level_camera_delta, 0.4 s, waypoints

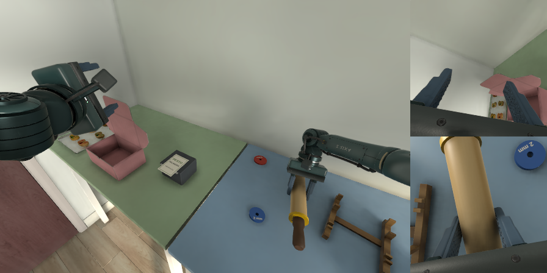R 334 516 386, -18 91 -38, -91 0 42, 47. L -228 124 371, -6 12 99, 22 97 -10, 79. Base. Head -6 34. Camera 584, 0 57 82, 100 0 0

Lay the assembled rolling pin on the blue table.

R501535499500500500490 L499500500500500500500 B500500500
